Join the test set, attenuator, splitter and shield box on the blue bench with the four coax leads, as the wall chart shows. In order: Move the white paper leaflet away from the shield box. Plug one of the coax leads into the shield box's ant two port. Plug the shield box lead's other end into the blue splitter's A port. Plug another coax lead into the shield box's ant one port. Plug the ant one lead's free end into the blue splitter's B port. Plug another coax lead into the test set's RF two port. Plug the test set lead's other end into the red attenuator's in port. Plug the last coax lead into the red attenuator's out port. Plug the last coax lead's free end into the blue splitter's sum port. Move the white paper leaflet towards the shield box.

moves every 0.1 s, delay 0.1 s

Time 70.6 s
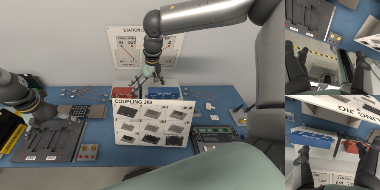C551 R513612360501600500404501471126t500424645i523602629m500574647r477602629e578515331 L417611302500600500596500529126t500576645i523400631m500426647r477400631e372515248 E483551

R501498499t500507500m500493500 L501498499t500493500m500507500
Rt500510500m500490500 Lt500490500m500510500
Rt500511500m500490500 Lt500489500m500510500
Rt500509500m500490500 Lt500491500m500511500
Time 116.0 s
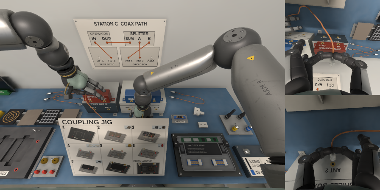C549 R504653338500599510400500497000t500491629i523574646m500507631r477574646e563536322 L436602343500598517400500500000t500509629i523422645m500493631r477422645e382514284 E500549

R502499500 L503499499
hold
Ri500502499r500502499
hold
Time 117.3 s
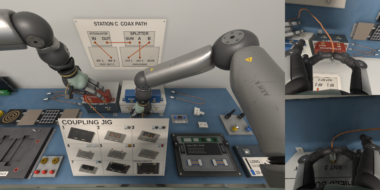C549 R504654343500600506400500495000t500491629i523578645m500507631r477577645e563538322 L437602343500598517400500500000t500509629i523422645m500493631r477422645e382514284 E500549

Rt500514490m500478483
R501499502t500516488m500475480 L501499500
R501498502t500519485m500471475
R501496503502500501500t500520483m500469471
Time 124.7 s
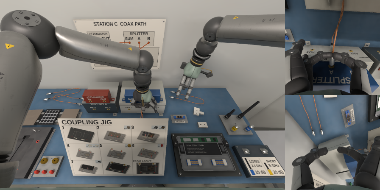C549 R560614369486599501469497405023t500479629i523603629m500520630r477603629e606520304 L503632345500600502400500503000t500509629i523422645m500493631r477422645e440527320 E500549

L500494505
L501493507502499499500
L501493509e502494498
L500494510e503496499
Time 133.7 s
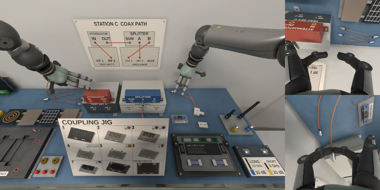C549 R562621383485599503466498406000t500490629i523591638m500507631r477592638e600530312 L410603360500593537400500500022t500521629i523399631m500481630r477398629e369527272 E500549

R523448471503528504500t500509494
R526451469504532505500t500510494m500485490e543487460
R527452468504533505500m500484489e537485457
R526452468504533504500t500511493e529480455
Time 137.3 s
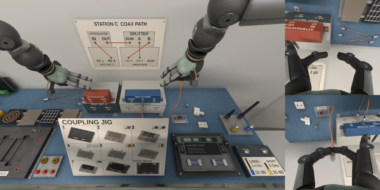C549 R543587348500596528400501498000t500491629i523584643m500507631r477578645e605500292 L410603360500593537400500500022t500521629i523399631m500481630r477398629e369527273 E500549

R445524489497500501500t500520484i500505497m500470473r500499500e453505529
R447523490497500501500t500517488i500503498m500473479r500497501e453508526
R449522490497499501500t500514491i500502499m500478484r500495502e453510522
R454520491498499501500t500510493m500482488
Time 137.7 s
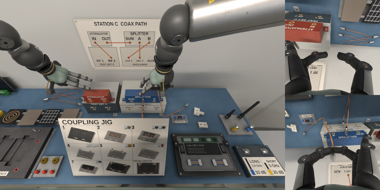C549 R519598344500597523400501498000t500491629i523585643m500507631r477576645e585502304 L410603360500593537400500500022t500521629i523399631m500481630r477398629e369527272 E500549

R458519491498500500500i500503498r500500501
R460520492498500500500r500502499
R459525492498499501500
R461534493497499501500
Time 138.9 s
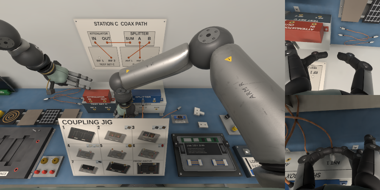C549 R483649337500599511400500496000t500491629i523587641m500507631r477578645e545536320 L410603360500593537400500500022t500521629i523399631m500481630r477398629e369527272 E500549

R501505499t500520483i500495503m500469472
Rt500518487i500494503m500473478r500497501
Rt500514490i500493503m500477483r500494502
Rt500511493i500496502m500482488r500495502
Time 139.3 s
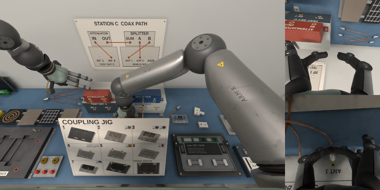C549 R483654338500599510400501496000t500491630i523582644m500507631r477577645e544539321 L410603360500593537400500500022t500521629i523399631m500481630r477398629e370527272 E500549

Rt500511492i500497501r500499500
Ri500498501r500503499
hold
R501499501
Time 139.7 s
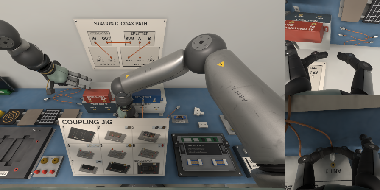C549 R483653338500599510400500496000t500491630i523577646m500507632r477574646e544539321 L410603360500593537400500500022t500521629i523399631m500481630r477398629e370527272 E500549

R502499505498499500500
R502500509497499501500
R501500512497499501500i500501499r500502499
R501499511
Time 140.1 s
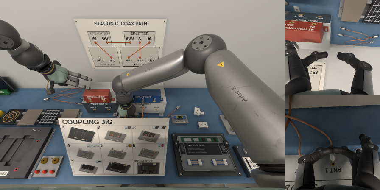C549 R483653340499600508400500495000t500491630i523577646m500507632r477576646e544540321 L410603360500593537400500500022t500521629i523399631m500481630r477398629e370527272 E500549

R501499509499500500500
R501499507
Rt500512491m500481486
Rt500515490m500478483
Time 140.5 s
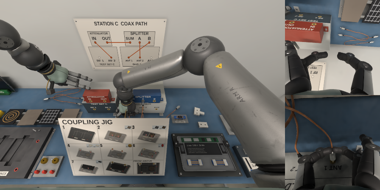C549 R483654344499600505400500495000t500490630i523577645m500507632r477577645e544541321 L410603360500593537400500500022t500521629i523399631m500481630r477398629e370527272 E500549

Rt500517487m500475479
Rt500519485m500472476 L501500500
Rt500520483m500470472
Rt500521482m500468470
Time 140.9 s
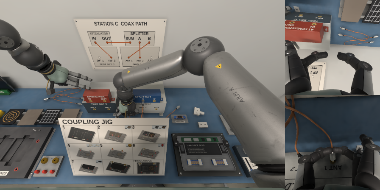C549 R483654344499600505400500495000t500490630i523578645m500507632r477578645e544541321 L410603360500593537400500500022t500521629i523399631m500481630r477398629e370527273 E500549

Rt500522481m500467468
hold
R501497502
R501495503502500500500
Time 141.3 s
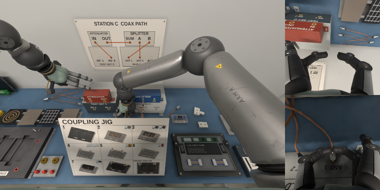C549 R483654344499600506400500495000t500491630i523578645m500507632r477578645e544541321 L410603360500593537400500500022t500521629i523399631m500481630r477398629e370527273 E500549

R501493504504500500500
R500491506505501500500
R500489507505501500500
R500490508
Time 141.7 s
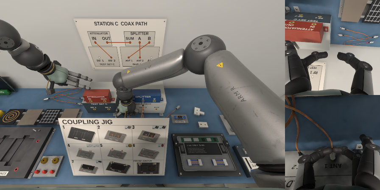C549 R483653344500600508400500495000t500490630i523578645m500507632r477578645e544540321 L410603360500593537400500500022t500521629i523399631m500481630r477398629e370527273 E500549

R501492510
R501493513503500501500
R501494514
Rt500524480m500467467
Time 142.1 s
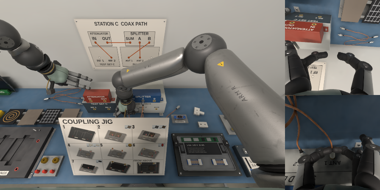C548 R483651346500599510400500495000t500490631i523578645m500507632r477578645e544539321 L410603360500593537400500500022t500521629i523399631m500481630r477398629e370527273 E500549

hold
hold
R501495507
R501496503
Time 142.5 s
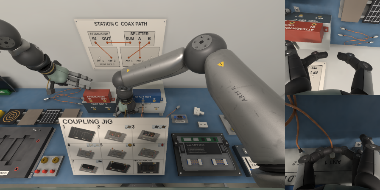C548 R483651346499599510400500495000t500491631i523578645m500507633r477578645e544539322 L410603360500593537400500500022t500521629i523399631m500481630r477398629e370527273 E500549

R501497500502501500500
R501498497
Re497497499
R501497497
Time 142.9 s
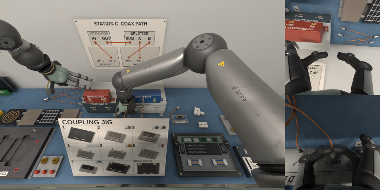C549 R483651345500599512400500496000t500491631i523578645m500507633r477578645e544539321 L410603360500593537400500500022t500521629i523399631m500481630r477398629e370527272 E500549

hold
hold
R501498497
R501499497t500516486i500507497m500474477r500507497
R501499496t500501495i500514492m500494491r500514492
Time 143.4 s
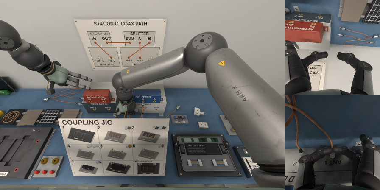C549 R483652345500599512400500496000t500491631i523578645m500507633r477578645e544538320 L410603360500593537400500500022t500521629i523399631m500481630r477398629e370527272 E500549

Rt500490498i500521487m500510497r500521487
R501497495t500488499m500513498
R501493495t500487500i500511492m500515500r500511492
R501478494t500494500i500506495m500507501r500506495
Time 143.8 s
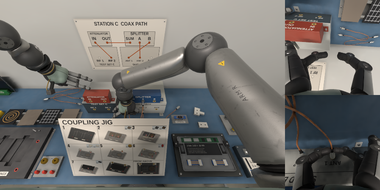C549 R483651344499599512400500495010t500485629i523596634m500513629r477596634e544538320 L410603360500593537400500500022t500521629i523399631m500481630r477398629e370527272 E500549

R501461493500501500500
R501448495500502500500t500501500i500503498m500499501e507467493
R502443497499503500500e508465491
R508446500498506500500r500501499e513470492
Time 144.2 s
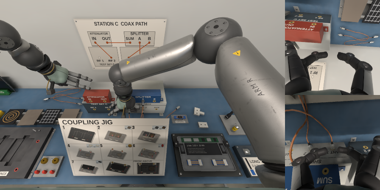C549 R483633342500599513400500498023t500479629i523603629m500520631r477602630e548524318 L410603360500593537400500500022t500521629i523399631m500481630r477398629e370527272 E500549

R518453503498509501500e520474493
R533465507498513501500i500501499
R547476510497517502500
R555488511497519502500
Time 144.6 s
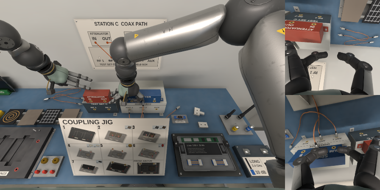C549 R491617344500599510401499510022t500479629i523601630m500519631r477602629e557516316 L410603360500593537400500500022t500521629i523399631m500481630r477398629e370527273 E500549

R560495513497520502500
R560499513497520502500e547504495
R560500513497520502500e546504492
R559499512497520502500e543506490
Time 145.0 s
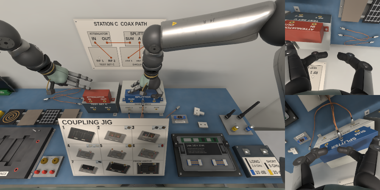C549 R515614349499600506408497539022t500479629i523602630m500519631r477603629e579517314 L410603360500593537400500500022t500521629i523399631m500481630r477398629e369527272 E500549

R560500512496520502500e541508488
R559501512497520502500e537508487
R559505512497519502500e534510488
R554515511497518502500e528515491
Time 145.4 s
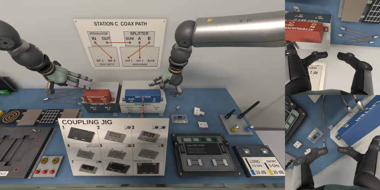C549 R540614355496600501424496565022t500479629i523602630m500519631r477603629e598519309 L410603360500593537400500500022t500521629i523399631m500481630r477398629e369527272 E500549

R544527509498517502500e521520495
R530540507499513501500
R518550504499509501500
R508554501499506500500
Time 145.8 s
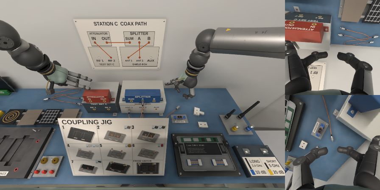C549 R559625360493600499442497582022t500479629i523602630m500519631r477603629e609528306 L410603360500593537400500500022t500521629i523399631m500481630r477398629e369527272 E500549

R503551499500504500500e495527510
R500542499501503501500
R500532499501502501500
R500516499501501500500
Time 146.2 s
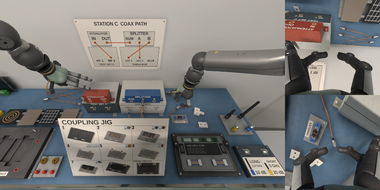C549 R561647360493600498448498586022t500479629i523602630m500519631r477603629e608540309 L410603360500593537400500500022t500521629i523399631m500481630r477398629e369527272 E500549

hold
R499499499
hold
hold
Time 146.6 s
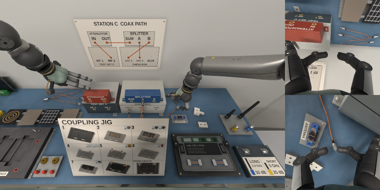C549 R561651360493600499449497586022t500479629i523602630m500519631r477603629e608542310 L410603360500593537400500500022t500521629i523399631m500481630r477398629e369527272 E500549

hold
R501509499
R500518500
R500521500
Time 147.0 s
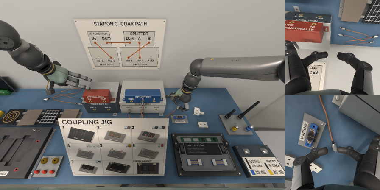C549 R561654360493600499449497586022t500479629i523602630m500519631r477603629e608543310 L410603360500593537400500500022t500521629i523399631m500481630r477398629e369527272 E500549

R500519500
R500516500
R501511499500500500500
R501505499
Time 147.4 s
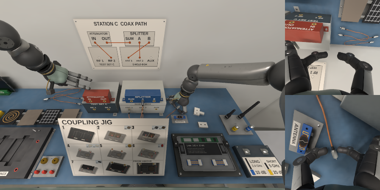C549 R561662360493600499449497586022t500479629i523602630m500519631r477603629e606549312 L410603360500593537400500500022t500521629i523399631m500481630r477398629e369527272 E500549

hold
hold
hold
Rt500503501i500501499m500496500
R500501500t500504501m500495500
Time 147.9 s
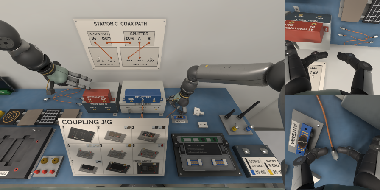C549 R561663361493600499449498586021t500480629i523601630m500519631r477603629e606550312 L410603360500593537400500500022t500521629i523399631m500481630r477398629e369527272 E500549

Rt500504500m500495500
Rt500504500m500495500
Rm500495500
Rt500503500m500495500
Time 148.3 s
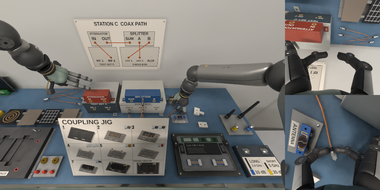C549 R561663361493600499449498586011t500484628i523601631m500513631r477603629e605550312 L410603360500593537400500500022t500521629i523399631m500481630r477398629e369527272 E500549

Rt500503500m500495500
Rt500499501m500499500
Rt500506496i500500499m500488492r500497503
Rt500514490i500497502m500477482r500494505
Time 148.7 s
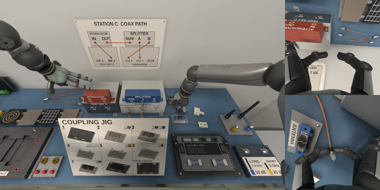C549 R561663361493600499449497586008t500485629i523601631m500510631r477603629e605550312 L410603360500593537400500500022t500521629i523399631m500481630r477398629e369527272 E500549

Rt500520486i500495504m500471474r500494505
Rt500518488i500494505m500475480r500494505
Rt500514492i500494504m500480486r500494505
Rt500515491i500495504m500477484r500494505
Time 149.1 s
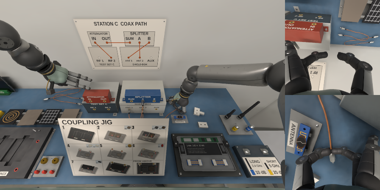C549 R560663361492600499449497586000t500488626i523595636m500505627r477598633e606550312 L410603360500593537400500500022t500521629i523399631m500481630r477398629e369527272 E500549

Rt500515491m500476482r500494505
R501501498t500514492i500495503m500478484r500494505
Rt500512494i500498501m500481487
R501490498t500510495i500499500m500484490r500496503e498493501
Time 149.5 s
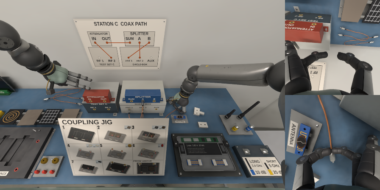C549 R560663361492600500449496586000t500489627i523592638m500505629r477596635e606550312 L410603360500593537400500500022t500521629i523399631m500481630r477398629e369527272 E500549

R501470497t500508497i500498501m500487493r500497502e501480498
R500451499t500506497i500498501m500489494r500501499e504472495
R500441498500499500500e504469493
R497438499500496499500t500508496i500500499m500487492r500500499e501467493
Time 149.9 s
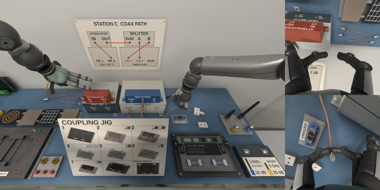C549 R560648361493600499449497586000t500489628i523590639m500505630r477593637e607542310 L410603360500593537400500500022t500521629i523399631m500481630r477398629e369527272 E500549

R493439499501491498500e493466496
R487445500502483496500t500509495i500501499m500486491r500497502
R480451501504475494500
R476455502506470493500t500510494i500500501m500484489r500498502
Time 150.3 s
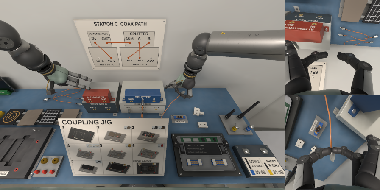C549 R556623361497600501433497574000t500489628i523590638m500506630r477592637e606527307 L410603360500593537400500500022t500521629i523399631m500481630r477398629e369527272 E500549

R475454501507468493500
R476458498507469494500t500511493i500499501m500483488r500498501e480469495
R478467493507474496500e487475493
R478478481506477497500t500512493i500498501m500481487e495482492
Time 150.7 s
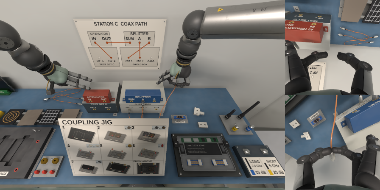C549 R546605361503599512407499537000t500489628i523590639m500506630r477590639e598514306 L410603360500593537400500500022t500521629i523399631m500481630r477398629e369527272 E500549

R475489465506478498500t500512492m500481486r500499501e502487491
R471500456505480503500e509496492
R468511457503484510500t500513491i500499501m500479484r500498501e518508495
R467523466500488519500
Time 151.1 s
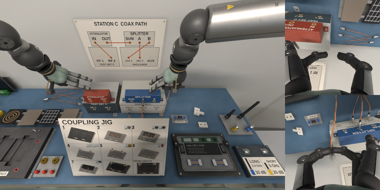C549 R534602347497598520400495506000t500489629i523588640m500506631r477589640e599508302 L410603360500593537400500500022t500521629i523399631m500481630r477398629e369527272 E500549

R467534479497492527500t500514490i500498501m500478483r500498501
R474544490495495530500
R486550496495497526500t500515490i500498501m500477482r500498501
R495548499496498519500e525550496
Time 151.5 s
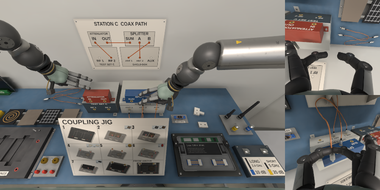C549 R520617339460590514408460496000t500489629i523586641m500506630r477587641e613525302 L410603360500593537400500500022t500521629i523399631m500481630r477398629e369527273 E500549

R499541499497499514500t500516489i500498501m500476480r500498501e516538496
R501527500499500509500
Rt500517488i500498501m500474479r500498501
R502502500
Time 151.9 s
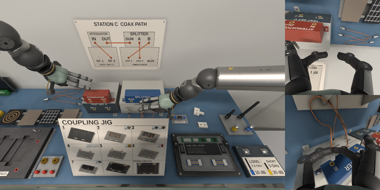C549 R518633338444582510417444496000t500490629i523585642m500506631r477585642e621542300 L410603360500593537400500500022t500521629i523399631m500481630r477398629e369527272 E500549

Rt500517487i500498501m500473477r500498501
R501500499
Rt500518486i500498501m500472475r500498501
hold
Rt500519485i500498501m500471474r500498501
hold
R500500499t500520485i500498501m500470473r500498501
hold
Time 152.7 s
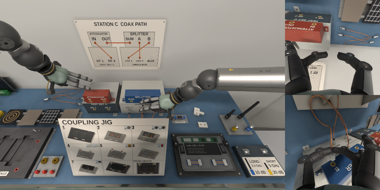C549 R518633338444582510417444496000t500490629i523581643m500506631r477581643e621543300 L410603360500593537400500500022t500521629i523399631m500481630r477398629e369527272 E500549

Rt500520484i500498501m500469471r500498501
R501499500
R501500504497498500500t500521483i500498501m500468470r500498501
R501500508495496500500
R500500510495496499500
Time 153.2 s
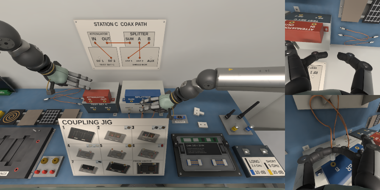C549 R518633339444582508417444496000t500490629i523580644m500506631r477579644e621543301 L410603360500593537400500500022t500521629i523399631m500481630r477398629e369527273 E500549

R501499510496497499500
R501498509
R501499507
R501499504
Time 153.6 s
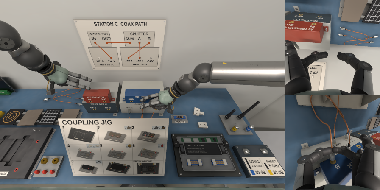C549 R519633343444583501417444496000t500490629i523579645m500506631r477579645e617542303 L410603360500593537400500500022t500521629i523399631m500481630r477398629e369527272 E500549

hold
hold
R502497504
R503495505501501501500
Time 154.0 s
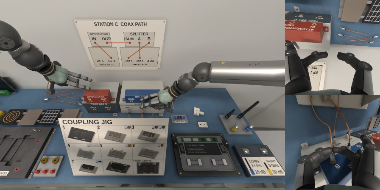C549 R518633344444583501417444496000t500490629i523579645m500506631r477579645e617542304 L410603360500593537400500500022t500521629i523399631m500481630r477398629e369527273 E500549

R503494506502501501500
R503493508
R504492509502501500500
R503493511t500522482i500499501m500468468r500499501
